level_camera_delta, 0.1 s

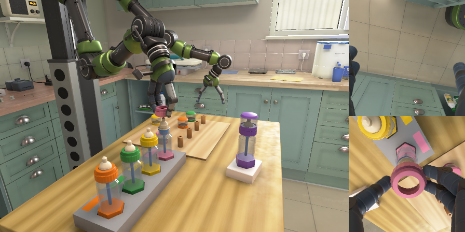R -38 210 655, -1 100 2, -57 -2 82, 39, tips 0 -28 145, 12 29 147, -12 29 146. L 203 367 1300, 0 100 0, -96 0 26, 126, tips 0 75 145, 12 -74 147, -12 -74 147. Base. Camera 1262, -1 33 94, 100 2 0

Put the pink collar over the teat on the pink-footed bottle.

R500503500500500500485t500512497i500490498m500490497 L500500500 B500500500
